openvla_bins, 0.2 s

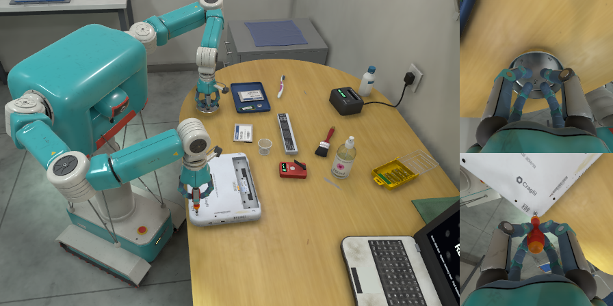R -92 117 1026, -3 73 69, 8 69 -72, 17, tips 0 -16 121, 14 0 122, 0 14 122, -16 0 122. L -90 -194 1492, -3 72 70, 16 69 -71, 22, tips 0 17 123, 18 0 123, 0 -18 123, -18 0 123. Base. Camera 1674, 3 -72 -69

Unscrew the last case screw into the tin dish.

128 128 128 129 64 66 4 128 128 128 128 128 128 128 130 132 128 128 128 128 128 128 128 128 128 44 128 128 128 128 128 128 128 128 128 128 128 128 128 128 128
